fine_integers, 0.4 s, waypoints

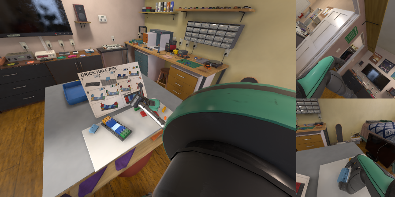R 394 -547 48, 39 -46 -80, -75 -66 1, 26, tips 15 18 124, 14 75 125, 6 44 66, -10 41 58, -21 40 53. L 282 448 426, 84 -54 -2, -53 -82 -22, 96, tips 15 12 123, 21 -106 124, 4 -106 125, -13 -107 122, -28 -104 102. Base. Head -51 36. Camera 78 -68 554, 48 -63 -62, -78 -63 4
39442,-54652,4769,25027,-11280,8362,2635,1476,1775,12434,1447,7452,12517,636,4369,6577,-980,4077,5830,-2137,3990,5316,28152,44842,42578,19232,-8090,20136,9600,1506,1196,12310,2111,-10564,12424,398,-10617,12530,-1256,-10691,12154,-2812,-10439,10221,0,0,0,-8907,6346

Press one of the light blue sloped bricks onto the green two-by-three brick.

39477,-45671,6089,27202,-7664,9029,1127,1607,3785,12044,1709,5487,12053,636,4366,6339,-985,4141,5705,-2139,4095,5150,28113,44879,42553,19229,-8084,20139,9600,1504,1195,12310,2112,-10563,12425,398,-10616,12531,-1257,-10692,12153,-2813,-10438,10222,-7,5,1,-8901,6346
